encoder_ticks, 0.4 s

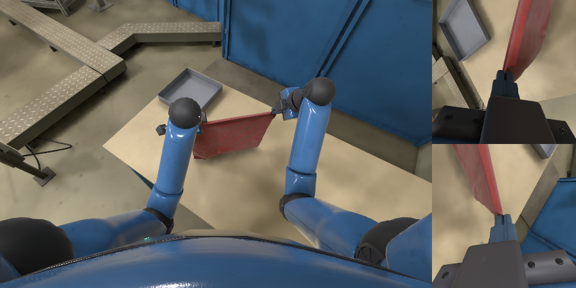R joints 7 17 119 15 -110 -101, 566 -222 1116, 45 19 -87, 86 16 48, 2. L joints -24 12 127 -13 -112 -62, 505 75 1117, 49 1 -87, -85 -20 -48, 3. Torso joints 776. Base. Head 0 60. Camera 97 0 1685, 50 0 -87, 0 -100 0
2129,2245,3407,2216,797,902,2,1770,2187,3499,1896,771,1342,3,776,0,0,2048,2048,2732

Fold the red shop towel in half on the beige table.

2146,2161,3456,2199,788,879,4,1729,2108,3526,1895,771,1391,4,776,0,0,2048,2047,2732
